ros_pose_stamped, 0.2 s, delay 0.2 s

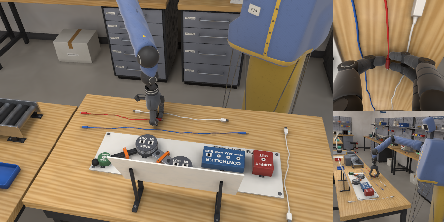R 733 -188 2, -4 4 -100, -85 -53 1, 8, tips 0 -18 159, 15 10 160, -15 14 160. Base. Camera 1448 573 1028, -53 -51 -68, -66 75 -5
pose: {position: {x: 0.7335, y: -0.1877, z: 0.0025}, orientation: {x: -0.873, y: 0.487, z: 0.026, w: 0.009}}
gripper: {position: 0.0077}
thumb: {thumb_x: 0.0000, thumb_y: -0.0180, thumb_z: 0.1585}
index: {index_x: 0.0152, index_y: 0.0099, index_z: 0.1597}
middle: {middle_x: -0.0152, middle_y: 0.0145, middle_z: 0.1600}
base: {forward: 0.0000, left: 0.0000, turn_left: 0.000}

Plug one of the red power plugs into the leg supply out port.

pose: {position: {x: 0.7336, y: -0.1875, z: 0.0012}, orientation: {x: -0.873, y: 0.487, z: 0.026, w: 0.010}}
gripper: {position: 0.0000}
thumb: {thumb_x: 0.0000, thumb_y: -0.0016, thumb_z: 0.1496}
index: {index_x: 0.0152, index_y: -0.0017, index_z: 0.1533}
middle: {middle_x: -0.0152, middle_y: 0.0018, middle_z: 0.1535}
